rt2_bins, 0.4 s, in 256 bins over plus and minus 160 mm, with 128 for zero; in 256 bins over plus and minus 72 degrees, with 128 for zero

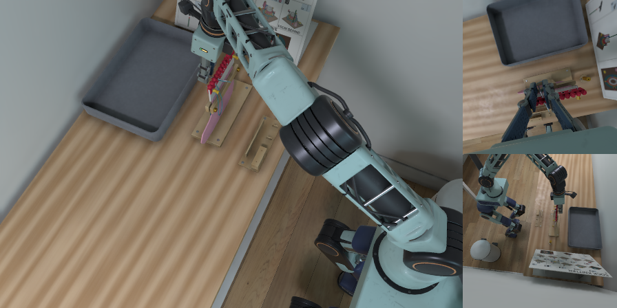R 617 -198 982, 20 0 -98, 2 -100 1, 16. Base. Camera 262 346 1825, 22 -39 -89, -90 -44 -3

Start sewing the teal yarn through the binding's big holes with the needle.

0 128 127 145 128 128 128 225 128 128 128
